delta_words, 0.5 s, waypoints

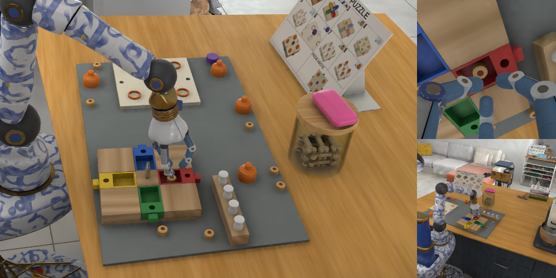R 10 1071 1173, 17 98 -5, 71 -16 -68, 21, tips 0 -13 144, 18 11 147, -19 10 147. Base. Camera 1152, 6 64 77, 100 -9 0

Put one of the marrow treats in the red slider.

R right 14 down 16 near 10 tipnear 5 tipleft 1 open 5t500492503i499499500m501499500 B500500500
